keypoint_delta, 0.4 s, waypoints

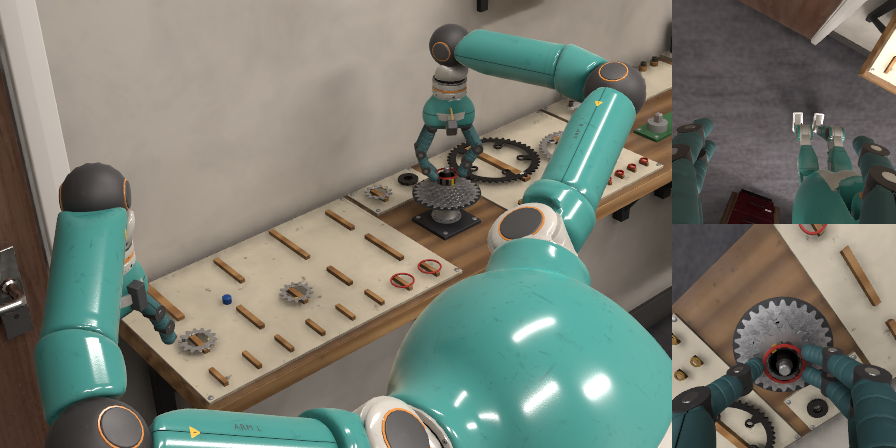R 152 963 1690, -2 100 -3, -100 -2 -3, 34, tips 0 -27 145, 12 24 147, -12 24 147. L -280 808 980, 0 100 0, 50 0 87, 126, tips 0 75 145, 12 -74 147, -12 -74 147. Base. Camera 1913, -3 53 85, 100 5 0

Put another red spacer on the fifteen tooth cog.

R500506500505499500496499500t500498500i500502500m500502500 L500500500 B500500500
